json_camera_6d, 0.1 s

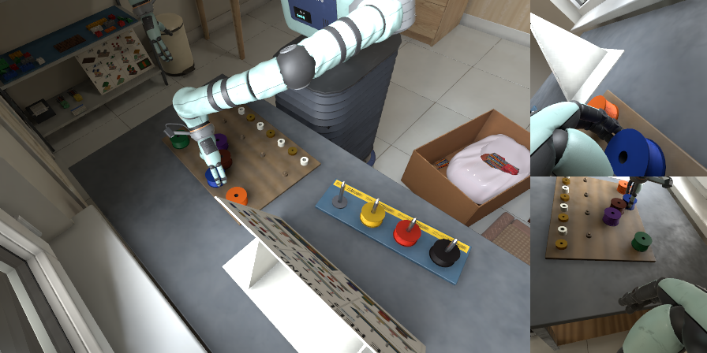R -320 -440 1111, 37 26 89, 5 95 -29, 81, tips 13 -10 103, 18 89 104, 3 90 105. L -139 -7 929, 7 60 80, -52 -66 54, 53, tips 13 -7 105, 20 -72 105, 6 -72 105. Base. Camera 1500, -7 -60 -80
{"right": {"position": [-0.320, -0.440, 1.111], "rotation": [0.930, -0.150, -0.337, 0.047, 0.955, -0.294], "gripper": 0.081, "thumb": [0.013, -0.010, 0.103], "index": [0.018, 0.089, 0.104], "middle": [0.003, 0.090, 0.105]}, "left": {"position": [-0.139, -0.007, 0.929], "rotation": [-0.851, 0.453, -0.266, -0.521, -0.659, 0.542], "gripper": 0.053, "thumb": [0.013, -0.007, 0.105], "index": [0.020, -0.072, 0.105], "middle": [0.006, -0.072, 0.105]}, "base": [0.000, 0.000, 0.000]}

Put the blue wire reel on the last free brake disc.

{"right": {"position": [-0.320, -0.440, 1.111], "rotation": [0.930, -0.149, -0.336, 0.047, 0.955, -0.293], "gripper": 0.081, "thumb": [0.013, -0.010, 0.103], "index": [0.018, 0.089, 0.104], "middle": [0.003, 0.090, 0.105]}, "left": {"position": [-0.139, -0.007, 0.929], "rotation": [-0.851, 0.453, -0.266, -0.521, -0.659, 0.542], "gripper": 0.036, "thumb": [0.013, -0.015, 0.104], "index": [0.020, -0.069, 0.105], "middle": [0.006, -0.068, 0.105]}, "base": [0.000, 0.000, 0.000]}
